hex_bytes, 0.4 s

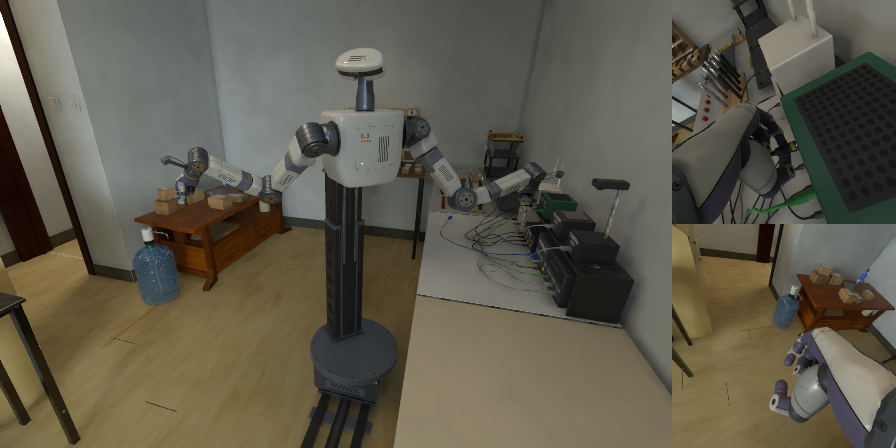R -620 433 1251, -28 94 -18, -54 0 84, 11, tips 17 28 106, 17 66 108, 7 43 74, -10 40 66, -21 39 59. L 906 540 1465, 21 98 -6, -27 0 -96, 0, tips 18 -36 106, 19 -56 108, 7 -46 62, -10 -44 55, -23 -43 50. Base. Camera 719, 0 39 92, 100 1 0

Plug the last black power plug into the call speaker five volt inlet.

800800800800800800E1080080080080080080080080080080080080080080080083880080C800800800FFF8187BE7CC8178357CC80080D80C80180E80080880D80D800800800
